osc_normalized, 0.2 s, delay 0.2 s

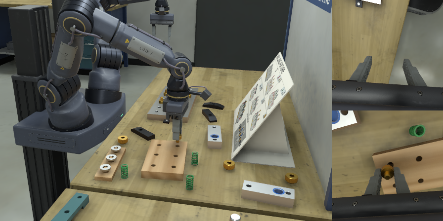R 480 -230 62, 0 0 -100, 0 -100 0, 24. L 241 459 224, -1 0 -100, -99 -15 1, 61. Base. Camera 695 -1230 559, -23 90 -38, 97 25 1

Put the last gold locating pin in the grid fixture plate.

[-0.044, 0.321, 0.025, 0.000, 0.000, 0.000, 0.78, 0.000, 0.000, 0.000, 0.000, 0.000, 0.000, -0.11, 0.000, 0.000, 0.000]
